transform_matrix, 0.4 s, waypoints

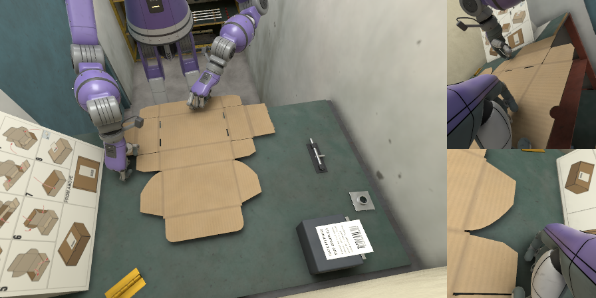R 535 -177 871, -31 18 -94, 81 -46 -35, 28, tips 16 17 106, 16 76 108, 6 44 75, -10 40 66. L 341 78 861, 14 -16 -98, -63 75 -21, 28, tips 16 -18 106, 16 -77 107, 6 -44 75, -10 -41 66. Base. Camera 977 33 1557, -52 11 -85, 24 97 -3
right matrix: 0.495 0.813 -0.306 0.535 0.869 -0.462 0.178 -0.177 0.004 -0.354 -0.935 0.871; gripper: 0.028; thumb: 0.016 0.017 0.106; index: 0.016 0.076 0.108; middle: 0.006 0.044 0.075; ring: -0.010 0.040 0.066
left matrix: -0.767 -0.627 0.137 0.341 -0.642 0.750 -0.161 0.078 -0.002 -0.211 -0.977 0.861; gripper: 0.028; thumb: 0.016 -0.018 0.106; index: 0.016 -0.077 0.107; middle: 0.006 -0.044 0.075; ring: -0.010 -0.041 0.066
base: 0.000 0.000 0.000

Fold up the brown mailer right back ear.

right matrix: 0.495 0.813 -0.307 0.535 0.869 -0.462 0.177 -0.158 0.002 -0.355 -0.935 0.872
left matrix: -0.766 -0.628 0.137 0.341 -0.643 0.749 -0.161 0.078 -0.001 -0.211 -0.977 0.855; gripper: 0.027; thumb: 0.017 -0.018 0.106; middle: 0.005 -0.043 0.074
